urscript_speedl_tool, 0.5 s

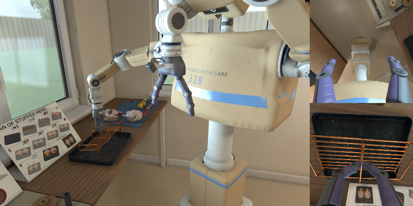R -338 540 1120, 1 100 0, -23 0 -97, 0, tips 0 -5 146, 0 3 146. L 44 206 588, 0 100 0, -69 0 73, 126, tips 0 75 146, 0 -74 147. Base. Camera 659, -1 32 95, 100 3 0

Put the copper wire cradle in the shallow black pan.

speedl(in_tool([-0.002, -0.002, 0.056, 0.01, 0.00, -0.02]), a=5) # right
rq_move(255) # right
set_thumb([0.000, 0.000, 0.000]) # right
set_index([0.000, 0.000, 0.000]) # right
speedl(in_tool([0.000, -0.001, 0.000, 0.00, 0.00, 0.00]), a=5) # left
rq_move(0) # left
set_thumb([0.000, 0.000, 0.000]) # left
set_index([0.000, 0.000, 0.000]) # left
set_base([0.000, 0.000, 0.000])
